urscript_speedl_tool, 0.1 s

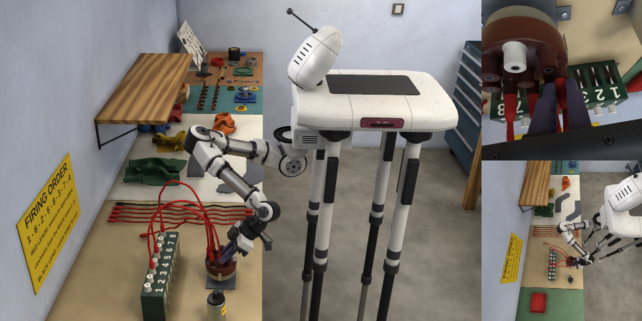R -62 1073 1264, -65 76 -9, 13 0 -99, 12. Base. Camera 1202, 0 49 87, 100 0 0

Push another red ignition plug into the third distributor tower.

speedl(in_tool([0.000, 0.000, 0.000, 0.00, 0.00, 0.00]), a=5)
rq_move(192)
set_base([0.000, 0.000, 0.00])
